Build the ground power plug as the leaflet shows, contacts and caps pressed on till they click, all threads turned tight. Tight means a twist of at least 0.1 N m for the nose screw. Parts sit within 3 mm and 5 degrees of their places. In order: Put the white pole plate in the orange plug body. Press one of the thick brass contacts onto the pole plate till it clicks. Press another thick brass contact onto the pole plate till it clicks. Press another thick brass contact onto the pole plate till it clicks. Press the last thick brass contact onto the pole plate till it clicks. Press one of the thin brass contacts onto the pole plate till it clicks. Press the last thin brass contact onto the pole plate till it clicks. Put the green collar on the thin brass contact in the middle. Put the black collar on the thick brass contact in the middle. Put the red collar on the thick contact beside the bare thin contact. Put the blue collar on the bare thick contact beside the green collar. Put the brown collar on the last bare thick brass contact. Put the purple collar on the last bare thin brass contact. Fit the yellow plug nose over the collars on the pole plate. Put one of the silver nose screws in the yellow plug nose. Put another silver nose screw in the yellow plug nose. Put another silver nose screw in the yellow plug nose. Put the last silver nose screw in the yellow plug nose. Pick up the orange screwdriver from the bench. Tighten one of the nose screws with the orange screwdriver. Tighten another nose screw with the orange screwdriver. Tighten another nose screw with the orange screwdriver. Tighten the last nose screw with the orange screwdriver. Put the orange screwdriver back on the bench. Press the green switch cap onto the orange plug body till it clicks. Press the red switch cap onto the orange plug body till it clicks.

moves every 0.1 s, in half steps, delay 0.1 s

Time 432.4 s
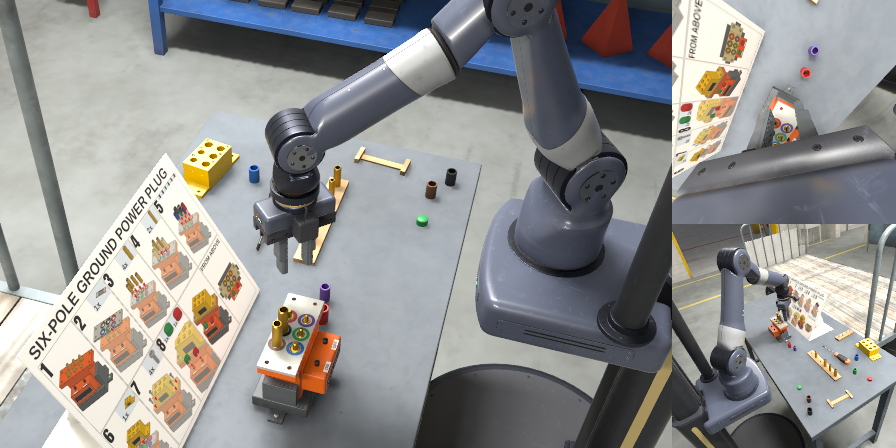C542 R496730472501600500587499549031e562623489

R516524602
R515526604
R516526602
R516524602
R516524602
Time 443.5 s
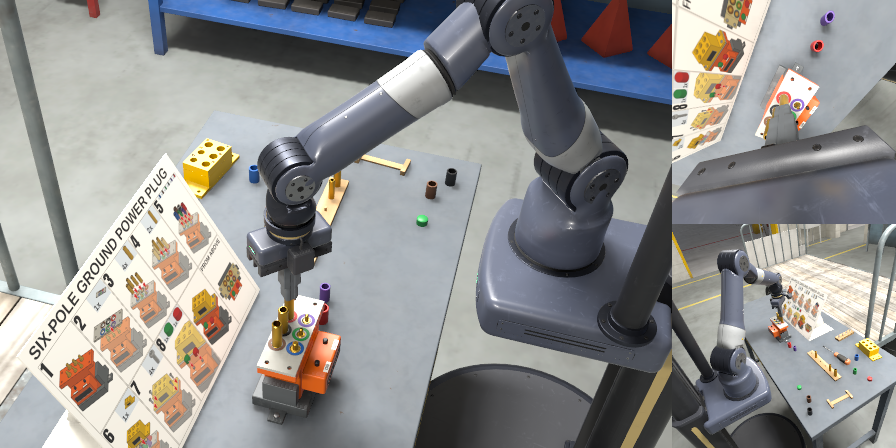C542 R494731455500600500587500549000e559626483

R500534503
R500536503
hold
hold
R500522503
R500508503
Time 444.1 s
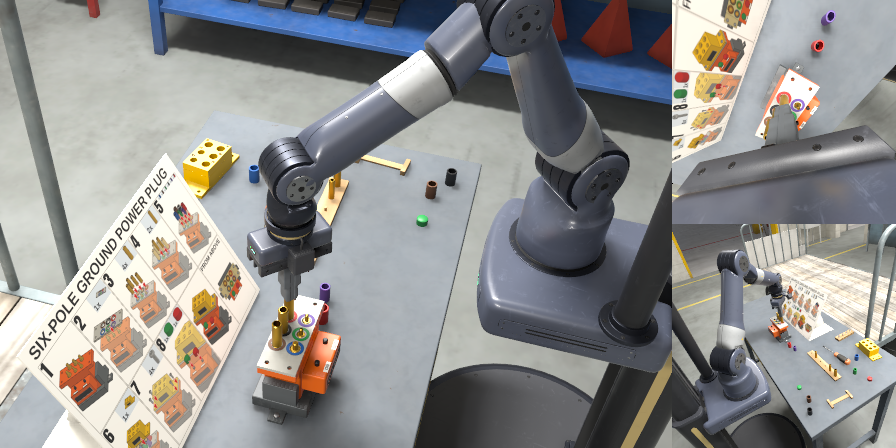C542 R494731455500600500587500549000e559626483

R502492504
R502476504
R503466512
R505470526500500500531
R510490553
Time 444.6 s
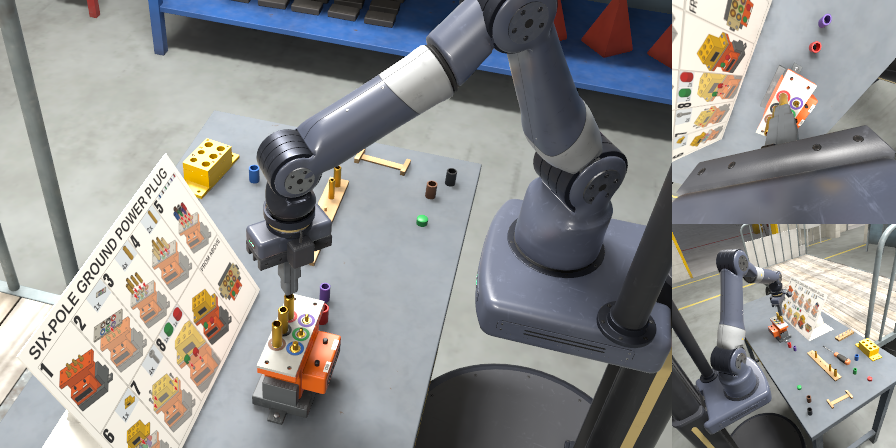C542 R494727455501600500587499549000e561625484

R514510578
R517520598
R518522603
R518522603
R518522603
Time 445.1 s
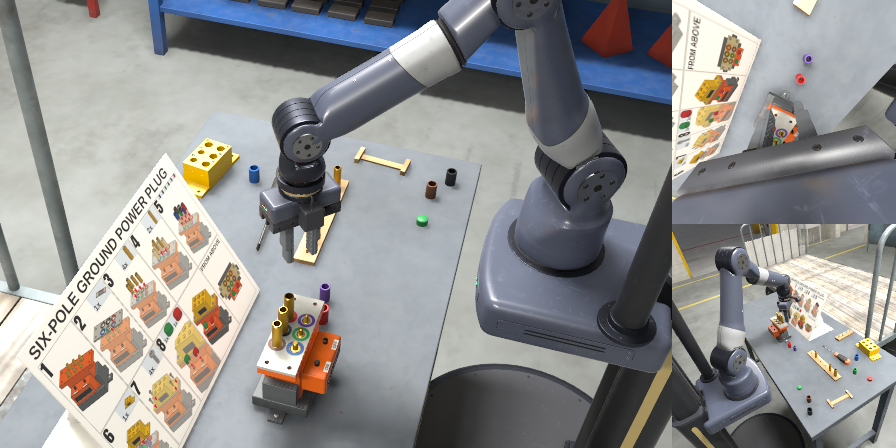C542 R498729477501600500587499549031e564621493

R518522603
R518522603
R518522603
R518522603
R517522605
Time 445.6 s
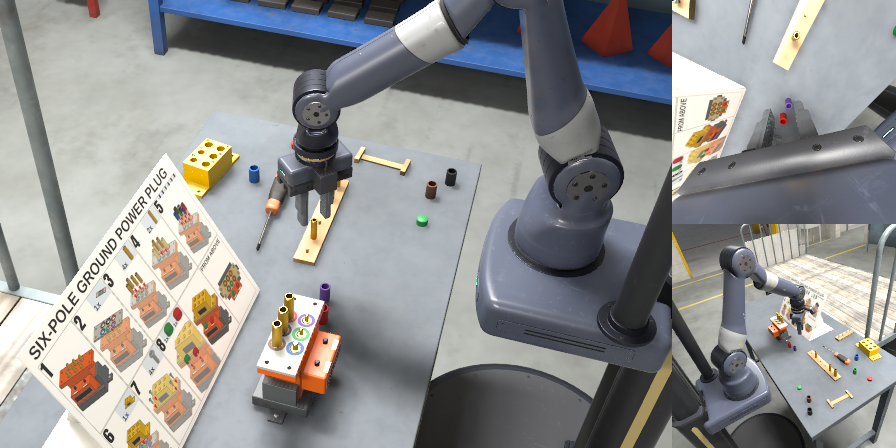C542 R502735502501600500587499549031e565620503

R518522603
R518522603
R518522603
R516522602
R518522603
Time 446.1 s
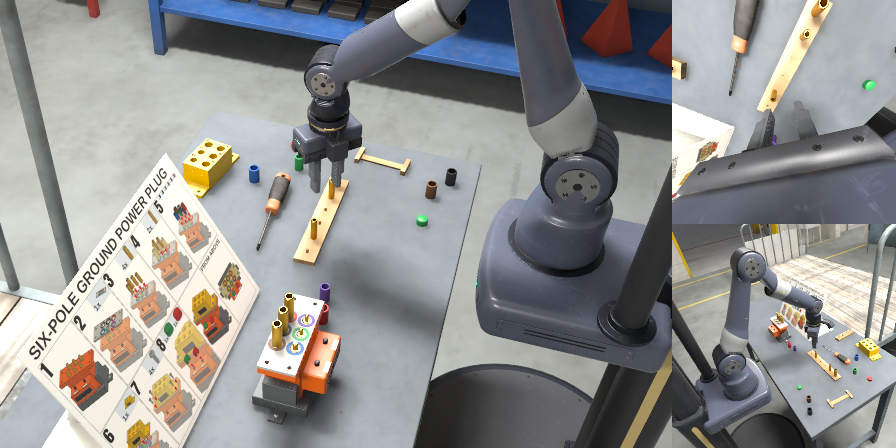C542 R507742533501600499587499549031e563622516

R518522603
R517522600
R514522585
R511522568
R507524540
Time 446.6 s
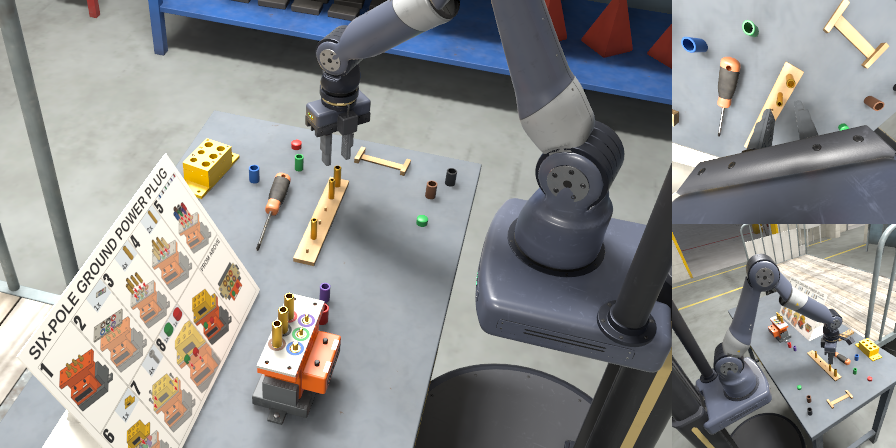C542 R512748559501600499587500549031e561627530

R504522515
R500512503
hold
R501500498499500502500
hold
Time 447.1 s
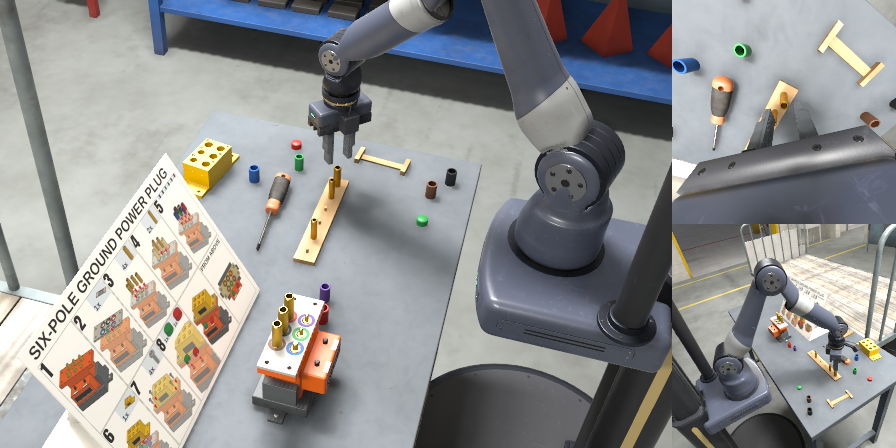C542 R513752565501600500587499549031e559630534

hold
hold
hold
hold
R501498498
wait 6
R503510500
R503522500
R502534501
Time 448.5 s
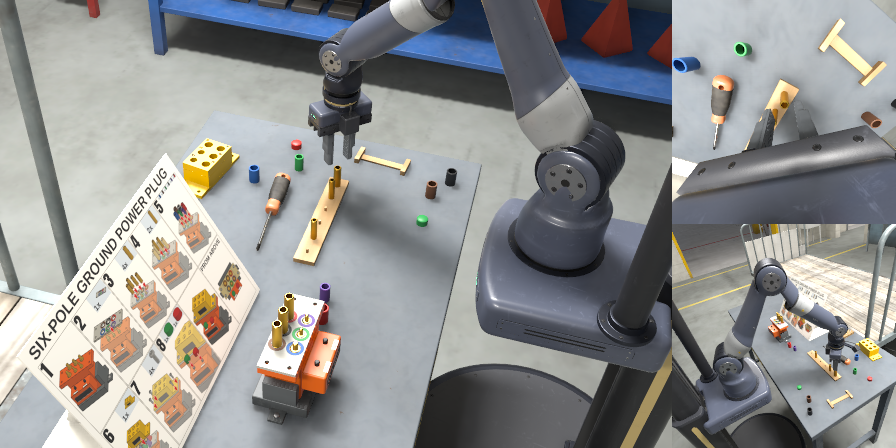C542 R513753565500600499587500549031e558630534

R500540500
R500534500
R503520500
R502508501
hold
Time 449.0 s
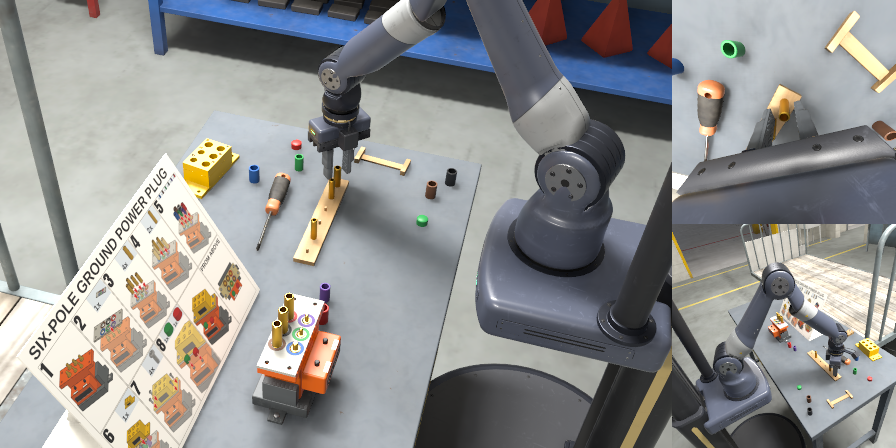C542 R513762565500600499587500549031e554635537

hold
R503498500500500500476
hold
hold
hold
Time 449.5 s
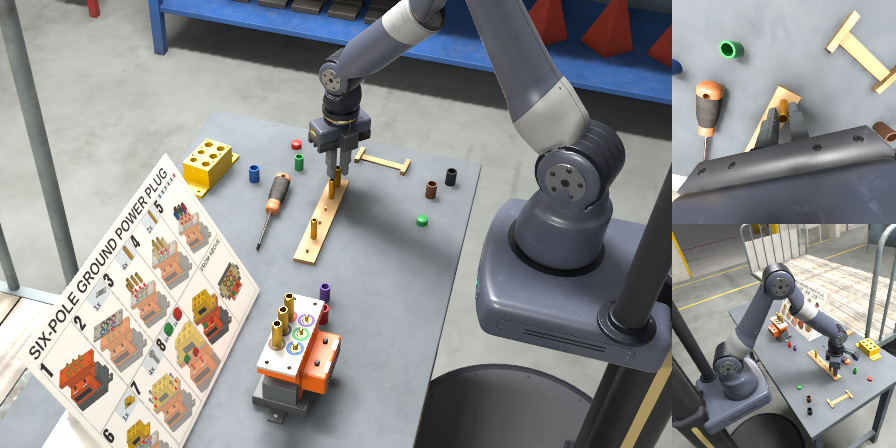C542 R513762565500600499587500549017e554635537

hold
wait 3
R501488498
R501476498
R501458496
R499442484
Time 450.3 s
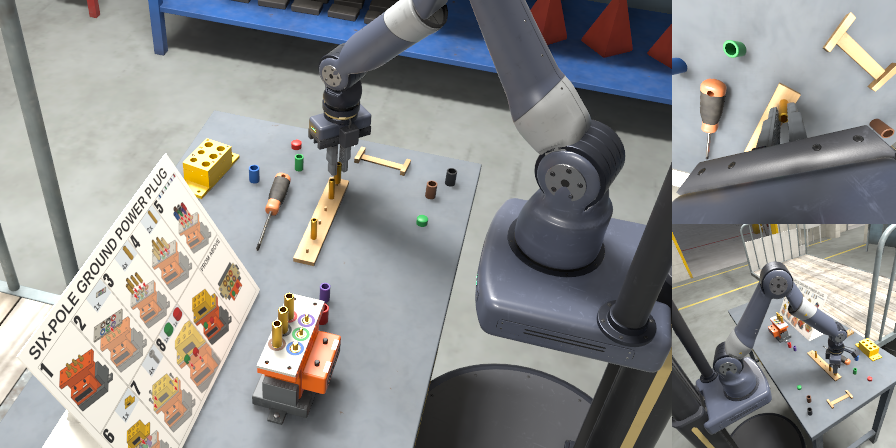C542 R513759564500600499587500549014e555633536

R496438452
R493444422
R490454403
R489464394500500500500
R490468393
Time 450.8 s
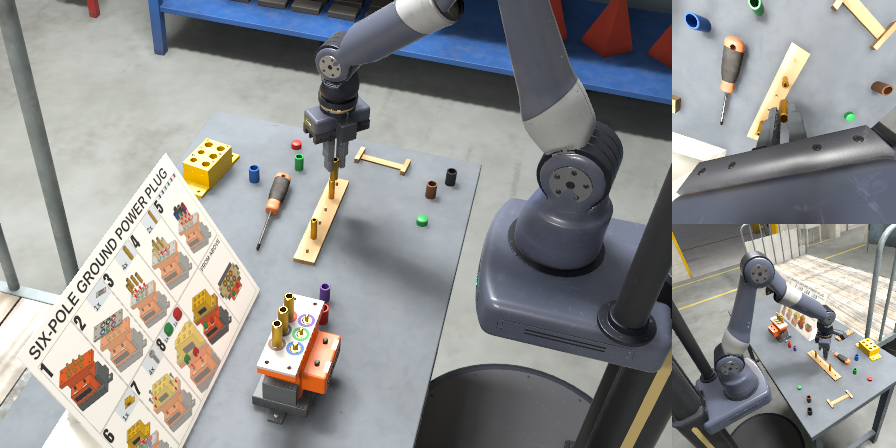C542 R511745549500600500587500549014e562624524

R490466393
R490466393
R489466392
R489468392
R489468392
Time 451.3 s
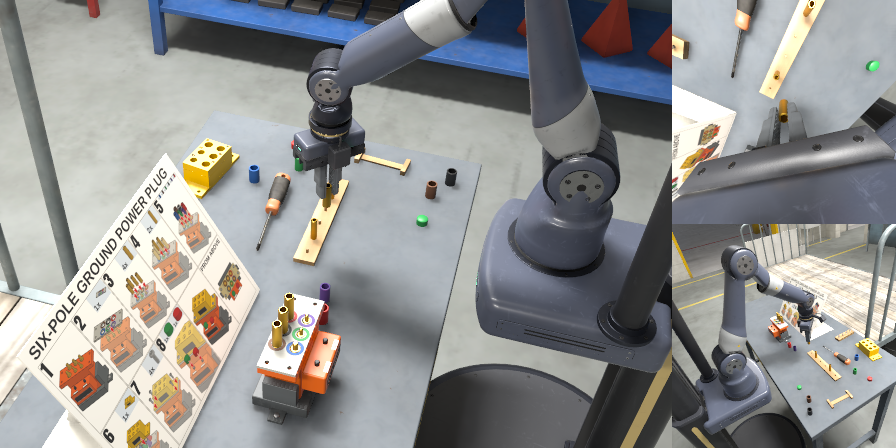C542 R507736520501600500587499549014e568619509

R487466393
R489466394
R489466392
R487466393
R487466393
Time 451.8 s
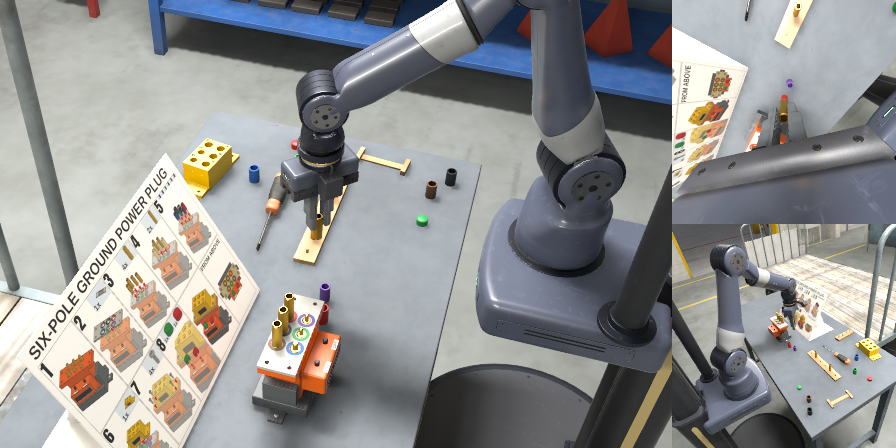C542 R503726487500600500587499549014e571618498

R489468394
R489470394
R487474393
R489492392
R491514396
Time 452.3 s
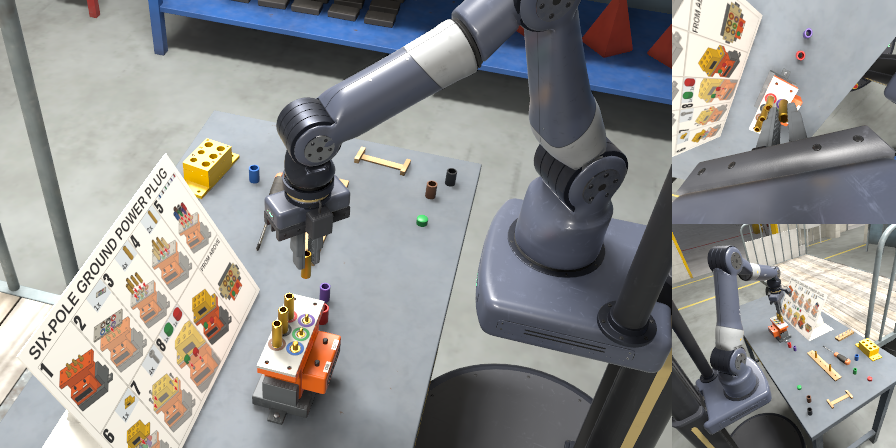C542 R499719458501600500587499549014e569620488

R490534413
R492546434
R496542462
R500528487
R500514500
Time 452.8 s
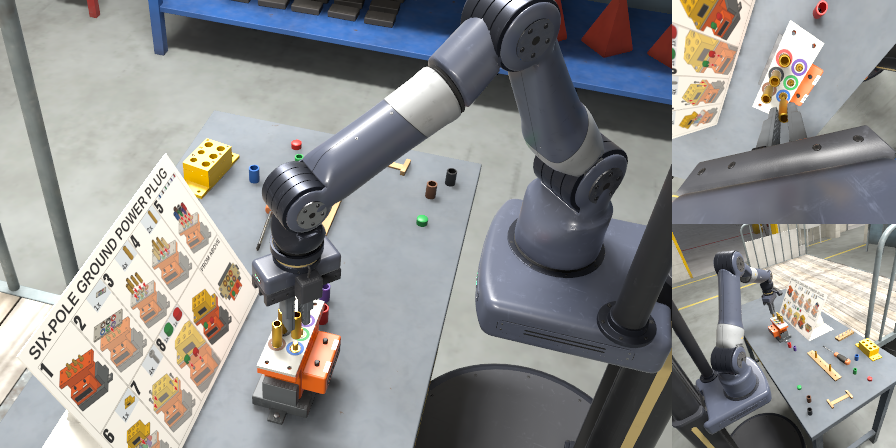C542 R497729439501600500587499549014e560627476

hold
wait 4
R502498504
hold
hold
hold
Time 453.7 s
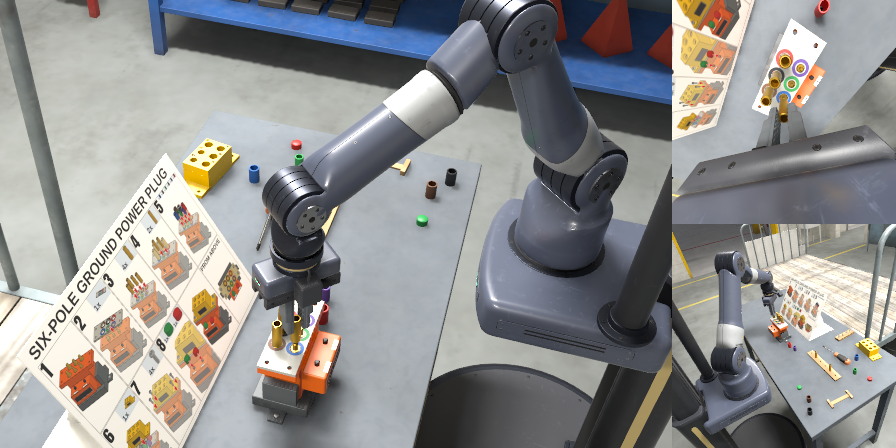C542 R497730439500600500587500549014e560628476

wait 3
R502508501
R502518501
R502522501
R502518501
R503510502
